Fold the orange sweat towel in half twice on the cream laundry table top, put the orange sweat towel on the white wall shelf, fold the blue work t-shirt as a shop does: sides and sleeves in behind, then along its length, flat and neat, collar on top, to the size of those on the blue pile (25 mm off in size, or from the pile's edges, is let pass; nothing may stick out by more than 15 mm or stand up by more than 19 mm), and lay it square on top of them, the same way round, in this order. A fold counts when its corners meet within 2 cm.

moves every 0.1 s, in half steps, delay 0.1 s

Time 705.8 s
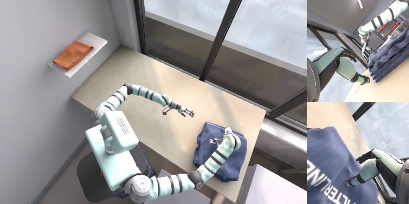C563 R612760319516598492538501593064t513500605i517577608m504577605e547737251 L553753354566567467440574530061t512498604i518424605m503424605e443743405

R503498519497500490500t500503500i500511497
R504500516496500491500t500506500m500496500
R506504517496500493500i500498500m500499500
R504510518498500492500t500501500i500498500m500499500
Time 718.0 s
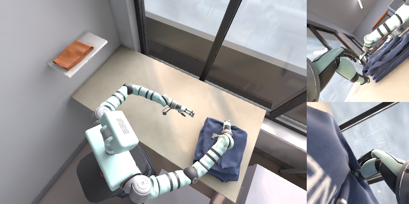C563 R620765338542586530522458588003t513532603i518547605m503548605e543747257 L553753353566567467440574530061t512498604i518424605m503424605e443743405

Rt500491501i500508500m500508501
Rt500491501i500508501
R496496497t500496500i500503500m500502500
Rt500499500
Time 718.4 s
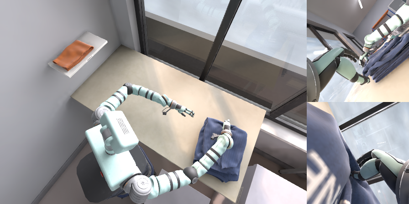C563 R620766338542586530522458588020t513523604i518556605m503556605e543747258 L553753354566567467440574530061t512498604i518424605m503424605e443743405

Rt500498500i500502500m500502500
Rt500497500i500503500m500504500
R497494499m500503500
R497490499t500495500i500505500m500505500
R495486498t500497500i500503500m500502500
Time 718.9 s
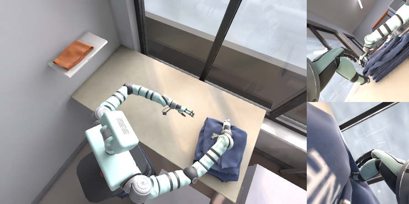C563 R620765338542586530522458588027t513520604i518559605m503559605e543747258 L553753354566567467440574530061t512498604i518424605m503424605e443743405

R496476496496502502500t500494500i500506500m500506500
R495466494496502504500i500504500
R495462494494502505500
R494462492494502505500
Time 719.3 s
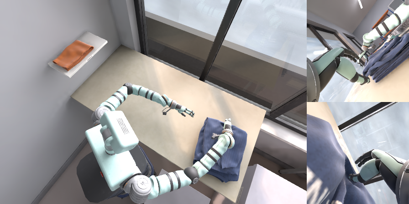C563 R620761338540587528523460589038t513514604i518565605m503565605e544745257 L553753354566567467440574530061t512498604i518424605m503424605e443743405

R493462490495502507500
R492464488493502508500
R492468484493498508500
R493468481493494508500
